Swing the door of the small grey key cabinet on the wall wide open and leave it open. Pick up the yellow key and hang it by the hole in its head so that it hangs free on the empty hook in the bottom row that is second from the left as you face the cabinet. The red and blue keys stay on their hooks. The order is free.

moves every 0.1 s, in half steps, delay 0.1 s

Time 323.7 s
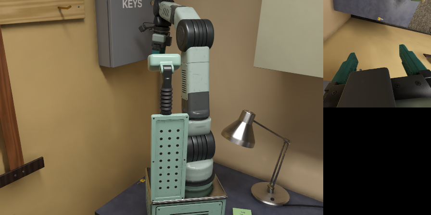C521 R496577567490600500478497402094e527534491

hold
R503496501507496501500
R508488503519488505500
R512480504531478507500
R515474505540472507500
R518470508546466507500
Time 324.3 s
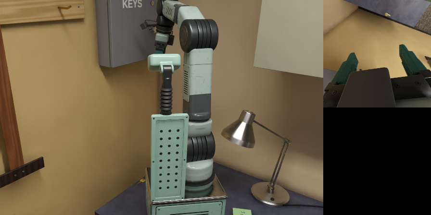C521 R498574567486598515490513401094e529534484

R519466509548462506500
R516466508545462503500
R515466509544460501493
R514466512541456500500
R511468515539454499491
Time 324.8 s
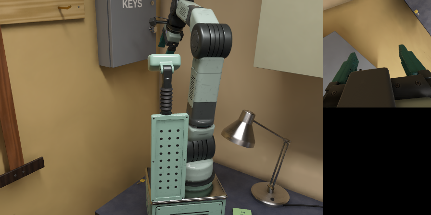C521 R502565570470583546523554419087e536535466

R507470517536454498500
R505472517533456497496
R504472520531454496500
R504474524529454492495
R503476527528454490500
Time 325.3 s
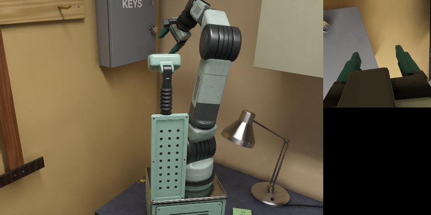C521 R504557575449568553553573457074e542536464

R502478530530456488496
R502478532531454485500
R502480536532456482496
R503480538532458482500
R501480539533456480495
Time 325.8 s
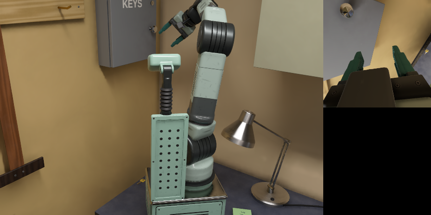C521 R505551584436561547571570505066e540534476

R500482541532456478500
R501484543531456476500
R497486545531456476500
R494488548531456476500
R491490545528460478500
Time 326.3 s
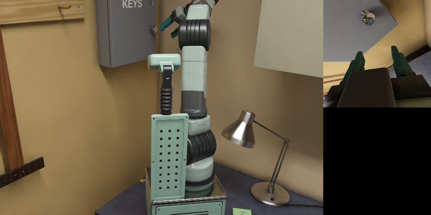C521 R504546596432563537571545554061e527535496

R486494540525464481500
R483498533518472486500
R481500527511480491500
R485500517507488497500
R492500508
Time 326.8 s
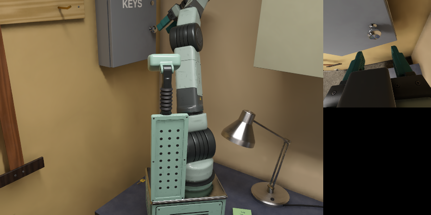C521 R500545605432567530558524578061e522541516

hold
R500500500500500500500
R500500500500500500495
R492502506
R476504516502500499489
R464508524
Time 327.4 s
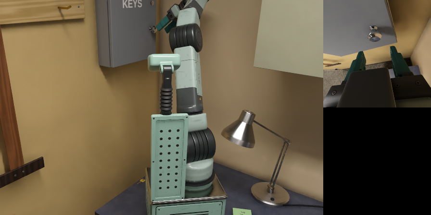C521 R499545606431566530557523579056e522542517

R459510526499500498493e478514524
R464508524
R473506518
R487502510
R493500505
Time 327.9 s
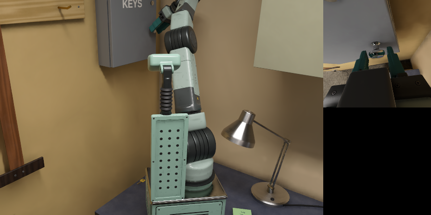C521 R490547612432567530557522579043e518545523

hold
R500500500501500502486
hold
hold
hold
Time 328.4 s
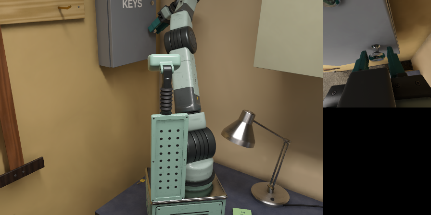C521 R489547612432566530557523579036e517545523

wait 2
R502500499499502498493
R507500495499506498500
R514500488498510496500
R526500474495516493500
R538500460492524490500
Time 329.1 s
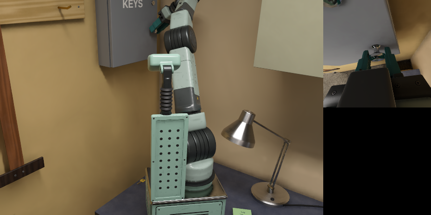C521 R490547611433567532560522577034e517544520

R543500447489528489500
R546500440489532489500
R543500432490534491504
R540500429491532493500
R533500428490530496500
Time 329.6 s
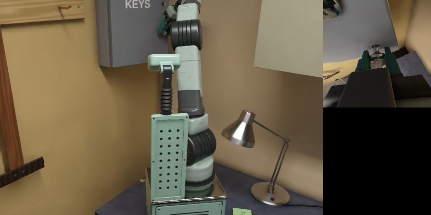C521 R502547597450575542580522556034e523536498

R529500425490532496500
R524500423490532496500
R518500423492532497500
R513500421493534499500
R507500419493534499500
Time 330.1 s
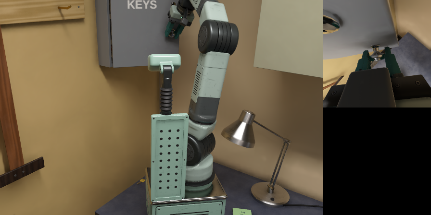C521 R510547578467581549594522527034e544535477

R502500421493532499500
R495498420494534500500
R489498422496534500500
R484498420496534502500
R479498424498534501500
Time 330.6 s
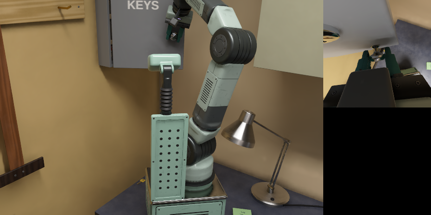C521 R511548556484583553597522494034e551538461

R473498425498534501500
R467498427498534501500
R464498428500534500500
R459500433503534501500
R453500435503536501500
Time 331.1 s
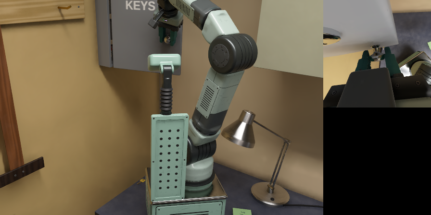C521 R505548536502584554590522463034e548540450

R450500438502536499500
R448500444504534498500
R454500456504528498500
R464500470503522501500
R473500483503514501500
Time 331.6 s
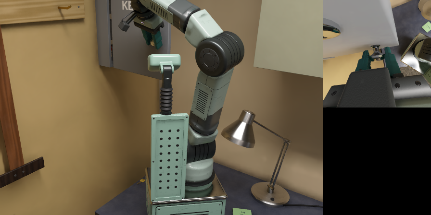C521 R493548520521582553574522436034e539540448

R483500490502508499539
hold
R496500500
hold
hold
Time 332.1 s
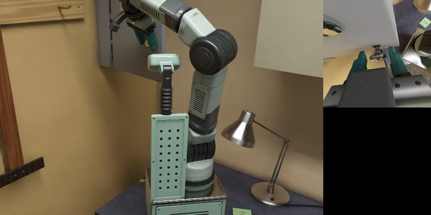C521 R490548517525582552569522431058e536539449

hold
hold
hold
R500494494505492511500
R499490483509480522500
R505486470512468534500
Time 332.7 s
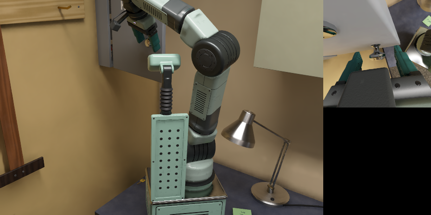C521 R489547515518582555571528435072e537540447

R514488462513464542500
R531492450512464549500
R548500448509468553500
R571514457507476558500e637598454
R587530475502486558500e629612461
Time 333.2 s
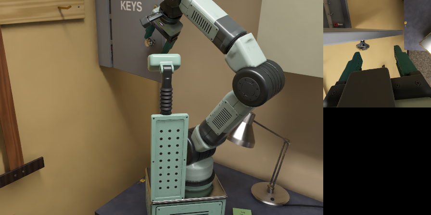C521 R498545504465571561566565462072e562555431

R589546515498504548500e588600466
R584556556496520536500e545574468
R571562587496530526500e509536475
R553560601494536516500e482500484
R543562612492538508500e463470494
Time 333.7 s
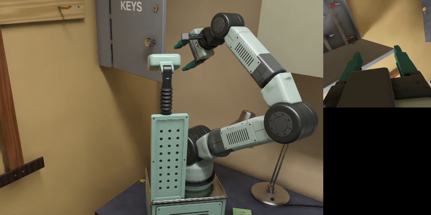C521 R519559516449555566533583455072e583577423

R533562616493538503500e450448504
R526562615494536500500e440434517
R523566618493534499500e431420533
R520568615494532496500e428414550
R515572615493530494500e420408568
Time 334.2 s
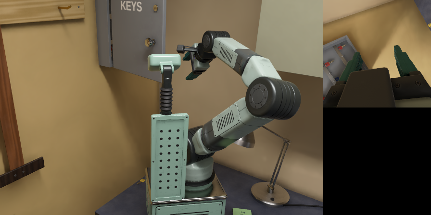C521 R527577547470559575513580442072e571563426

R509574609494526492500e419412586
R505580606494522490500
R499584600492516490500
R493588598491514489500
R487592592490510487500
